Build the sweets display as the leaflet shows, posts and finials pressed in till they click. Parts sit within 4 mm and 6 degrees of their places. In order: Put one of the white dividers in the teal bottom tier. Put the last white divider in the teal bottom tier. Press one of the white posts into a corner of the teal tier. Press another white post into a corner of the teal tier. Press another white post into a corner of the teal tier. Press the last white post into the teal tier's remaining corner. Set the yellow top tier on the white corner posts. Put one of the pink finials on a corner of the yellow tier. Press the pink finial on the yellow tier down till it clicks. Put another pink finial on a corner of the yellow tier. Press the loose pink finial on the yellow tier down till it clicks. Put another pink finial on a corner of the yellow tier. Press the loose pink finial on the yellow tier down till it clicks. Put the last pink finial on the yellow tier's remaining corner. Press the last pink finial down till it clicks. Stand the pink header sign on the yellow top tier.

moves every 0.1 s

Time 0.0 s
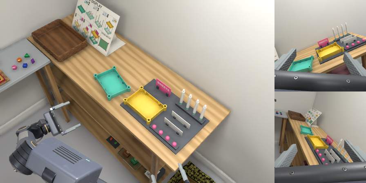C552 R528759351477507597587457523110e487723249 L424767423584507554547542422110e407711343

hold
R500498500 L500498500
R500493500e500493500 L500493500e500493500
R500486500e500486500 L500487500e500486501
R500480500e500479500 L500480500e500480501
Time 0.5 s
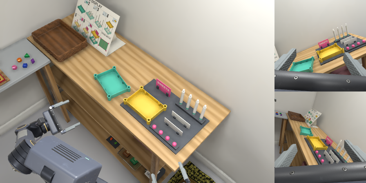C552 R528755351477507597587457523110e487720249 L424763423584507554547542422110e407708343

R500476500e499479499 L500476500e501479497
R500472500e497479498 L500471500e502478494
R500474500e499479499 L500474500e501478497
R500477500e500478500 L500477500e500478500
R500478501e501477501 L500479501e499478501
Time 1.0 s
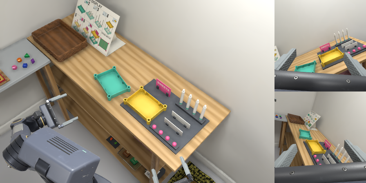C552 R528742351477507597587457523110e486709248 L424750423584507554547542422110e408697341

R500478500e500478500 L501478500e500478500
R500478500e500478500 L501478500e500478500
R500478500e501478500 L500478500e500478500
R500479500e501478501 L500479500e499478501
R500479500e501478501 L500479500e500478501
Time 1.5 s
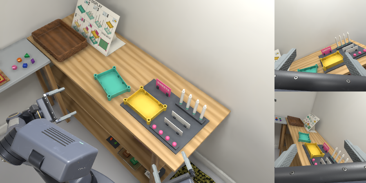C552 R528731351477507597587457524110e486698248 L424739423584507554547542422110e407686341

R500478500e500478500 L500478500e500478500
R500479500e501478500 L500479500e500478501
R500479500e501477501 L500479500e499477502
R501483500e503475502 L501483500e498476506
R501489501e503481502 L501489501e498482506
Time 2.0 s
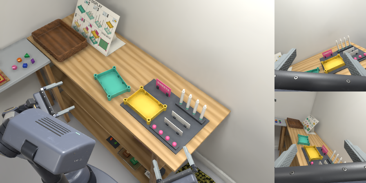C552 R528721351477507597587457523110e486686249 L425729423584507554547542422110e407674342

R500495501 L500495501e499492503
hold
hold
hold
hold
B500500499
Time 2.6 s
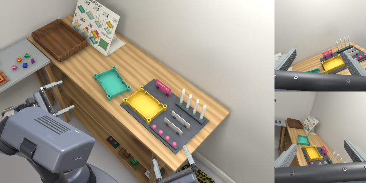C552 R528721351477507597587457523110e487684249 L424728423584507554547542422110e407672343

B500503492
B499508480
B499514465
B499519452
B499523441
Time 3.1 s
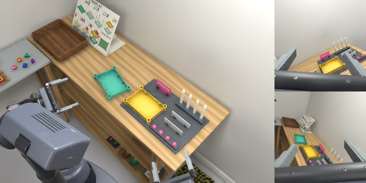C552 R527721346486507599589457516110e477684249 L430728428588507547540542419110e405672350

B499526433
B499529426
B500530422
B500531419
B499530422
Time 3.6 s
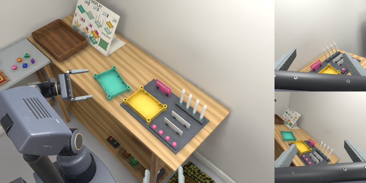C552 R521720335513507599590457492110e447684254 L449728440597507522517542411110e405672370

B499528428
B499526433
B499522443
B499518454
B499513466
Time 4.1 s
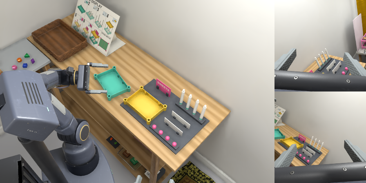C552 R514720328534507594586457472110e424684265 L467728445600507500497542409110e409672387

B500507482
hold
hold
hold
hold
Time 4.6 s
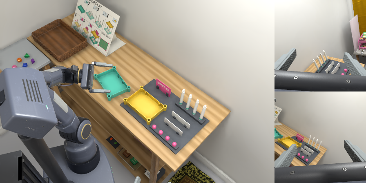C552 R514721326537507593585457469110e421684267 L470728445600507497494542410110e410672389

hold
hold
hold
L508509506499501502460
L515519511497502504460
L520526514494505509460
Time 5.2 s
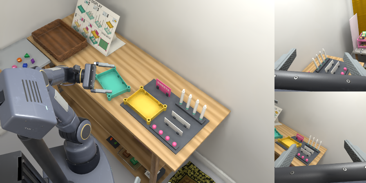C552 R514720326537507593585457469110e421684267 L473732448599509495492540409110e411672395

L521527513492506512500
L522528511492507515460
L523529509493508516460
L524531508493508516460
L525532507494508516469
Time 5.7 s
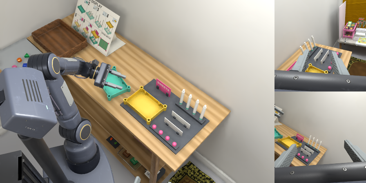C552 R514721326537507593585457469110e421684267 L485747453592532479471523407043e418672413

L527532506495508517500
L530533505497508517500
L533534503498508517500
L535535500499508517500
L538536498501508516500
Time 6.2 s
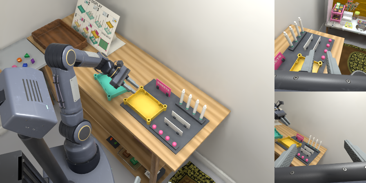C552 R514721327537507593585457469110e421684267 L501765455575556464453506412026e429676429

L539536496502508515500
L540535494503508514500
L541534491504508513500
L542533488505508511500
L541532487506507509500
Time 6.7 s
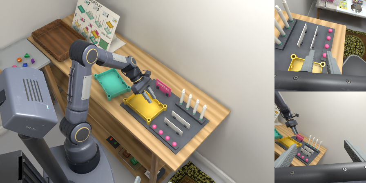C552 R514721327537507593585457469110e421684267 L522783452553574458440497420026e449684441

L541532485506506508500
L540531482506506507500
L539530480507506506500
L537530479507506504500
L534531479506506503500
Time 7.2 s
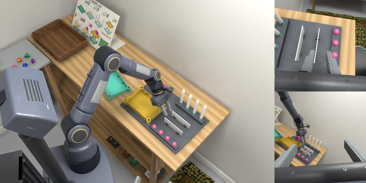C552 R514721327537507593585457469110e421684267 L543799443538584461431498427026e471694441

L528530481505505502500
L520526485504503501500
L512521490
L506515494
L502509498
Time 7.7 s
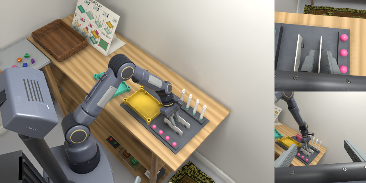C552 R514721327537507593585457469110e421684267 L552811436534587464428500431026e483703439

L500503499
hold
hold
L499499500
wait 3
L498498500
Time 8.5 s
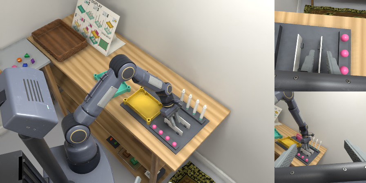C552 R514721327537507593585457469110e421684267 L553813436535586464428500430026e484704439

hold
hold
hold
L500511498
L500522497
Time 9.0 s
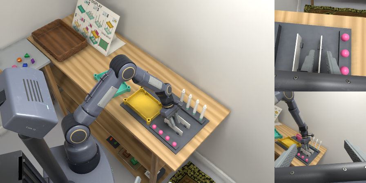C552 R514721327537507593585457469110e421684267 L553816436535587464428500431026e484704439

L499527498
L499523500
L499513500
L499505500
hold
L499499500501500500474
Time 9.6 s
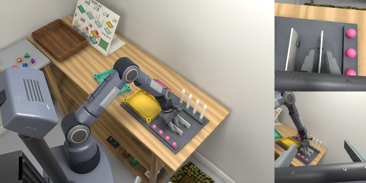C552 R514721327537507593585457469110e421684267 L553824436535586464428500430026e487711442

hold
hold
hold
hold
hold
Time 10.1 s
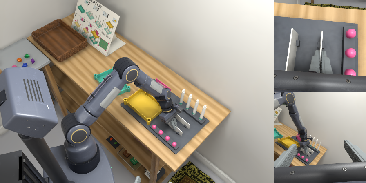C552 R514721327537507593585457469110e421684267 L553824436535587464428500430002e487710442

L499497499
L499487499
L499476501
L495470506500498500500
L489470513499496500500
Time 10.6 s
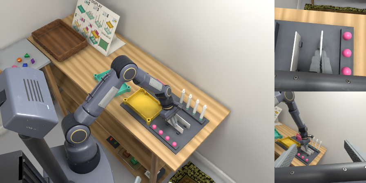C552 R514721327537507593585457469110e421684267 L552816436535587465429500430002e484705440

L479476526499490500500
L471481538500485500500
L465488544500482500500
L463491545500482500500
L462494545500483500500
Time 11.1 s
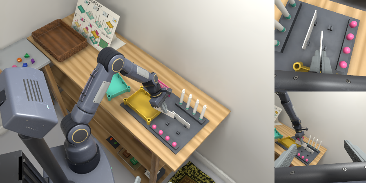C552 R514721327537507593585457469110e421684267 L538808455543586474449500414002e471696444

L461495545500483500500
L459497545500483500500
L459496545500483500500
L459497543501484501500
L458497542501484501500
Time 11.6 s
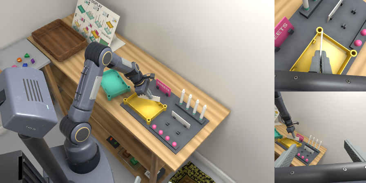C552 R514721327537507593585457469110e421684267 L518806478548587488476500403002e458693448

L457497543500483500500
L457497542500483500500
L457498541500484500500
L456498540500484500500
L455498539501484500500
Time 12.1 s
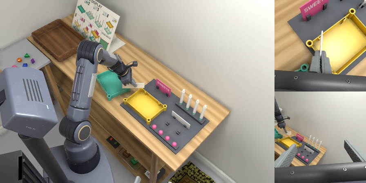C552 R514721327537507593585457469110e421684267 L495805500550587502505500400002e450693452

L455499538501484500500
L453501538500483500500
L454502538500483500500
L454505536500483500500
L456508534501484500500
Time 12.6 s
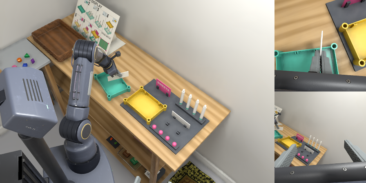C552 R514721327537507593585457469110e421684267 L471806520547587517534500406002e444697457

L463510527501486500500
L472511519500489500500
L481513513500493501500
L488515508
L495512503501499500500
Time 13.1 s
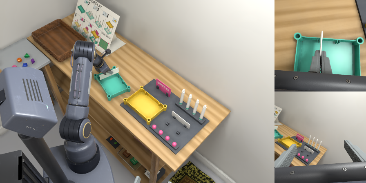C552 R514720327537507593585457469110e421684267 L458813530543587525549500413002e441704463

L498509500
hold
hold
hold
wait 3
L501499498
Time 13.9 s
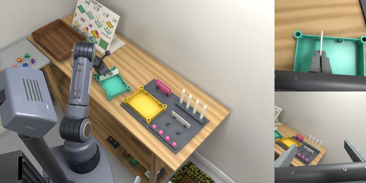C552 R514721327537507593585457469110e421684267 L458815530543587525550501413002e441705464

hold
L500499499
hold
hold
L500499499
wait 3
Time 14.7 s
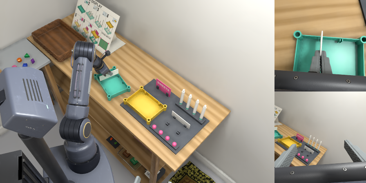C552 R514721327537507593585457469110e421684267 L458815530543587525550500413002e441705464

L500502500
L499505501500499500500
L499507501
L499507500
L500507499
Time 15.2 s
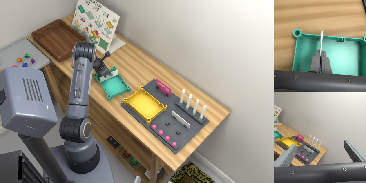C552 R514721327537507593585457469110e421684267 L458818530543587526551500414002e441707465

L500507499
L500504499
hold
hold
L500504499
L500509499
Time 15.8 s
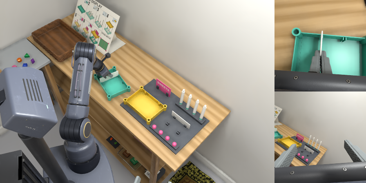C552 R514720327537507593585457469110e421684267 L458821530543587526551500414002e441709466

L500511499
L500510499500500500524
L500506499
hold
L500500499
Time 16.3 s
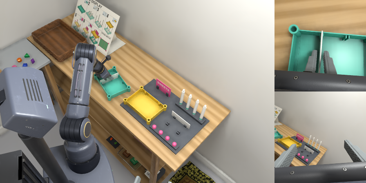C552 R514720327537507593585457469110e421684267 L458825530543587526551500414022e441712468

hold
hold
L499497499
L497487498
L494475496
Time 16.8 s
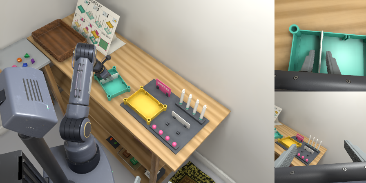C552 R514721327537507593585457469110e421684267 L457824530543587526551500414026e440711468

L495468493500501500500
L500468490500502500500
L514473485500507500500
L528479479500512500500
L540485474500515500500
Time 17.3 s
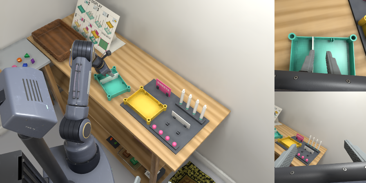C552 R514721327537507593585457469110e421684267 L462810524545587522543500410026e441700460

L546490471500516500500
L548493470500517500500
L550495469499517500500
L548495469499516500500
L549496468500516500500
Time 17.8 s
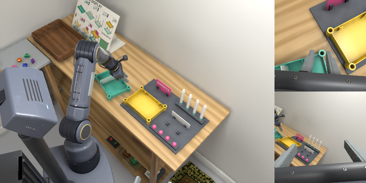C552 R514721327537507593585457469110e421684267 L486806509549587507515500401026e448696455

L547496468500516500500
L547497467500515499500
L548497467500515499500
L547497466500516500500
L546497466500516500500
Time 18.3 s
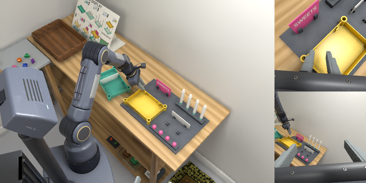C552 R514721327537507593585457469110e421684267 L511805493550587494487500401026e457695451

L545497465500516500500
L544498465500515500500
L543498465500515500500
L543498463500515500500
L542498463500515499500
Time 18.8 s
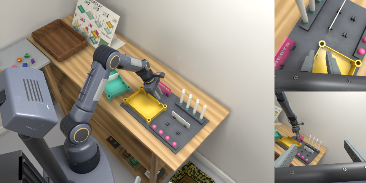C552 R514721327537507593585457469110e421684267 L534804474545587480460500408026e468698447

L542499463500516499500
L541500463500516500500
L540502462499516500500
L538504463499516500500
L530507470500513500500
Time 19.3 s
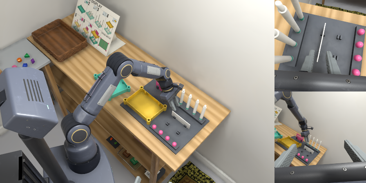C552 R514721327537507593585457469110e421684267 L556805456538587467436499423026e482705442

L524509475500510499500
L516512483500506499500
L510513488
L505511494500501500500
L502507497
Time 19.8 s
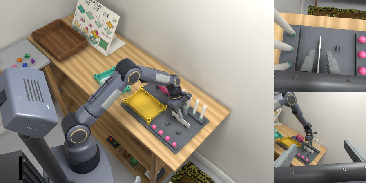C552 R514721327537507593585457469110e421684267 L564811447535586463428499430026e490712440

hold
hold
L499500500
hold
L500501500
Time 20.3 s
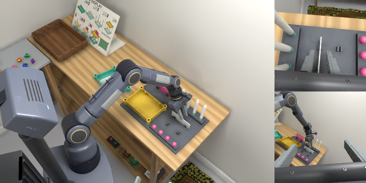C552 R514721327537507593585457469110e421684267 L564813447535586463428499431026e490712440

L499506499
L499514499
L499519499
L500519500
L499518500
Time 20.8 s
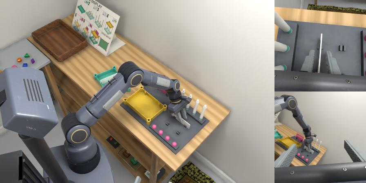C552 R514721327537507593585457469110e421684267 L564821447534586463428499431026e492717442

L499515500
L499508499
hold
L499499500
L499499500500500500474
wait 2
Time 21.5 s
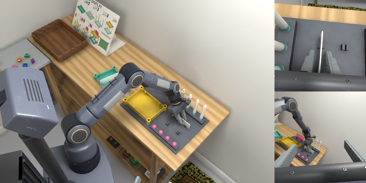C552 R514721327537507593585457469110e421684267 L564824447535586463428499430026e493720442

hold
hold
hold
L499493500
L499482500
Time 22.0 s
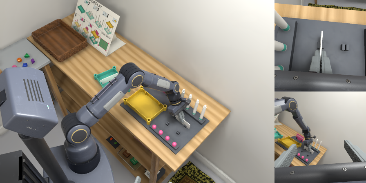C552 R514721327537507593585457469110e421684267 L564823447534586463428499431002e493719442

L496471502501499499500
L491467507500496500500
L481471515500491500500
L471477525500486500500
L462484532500482500500
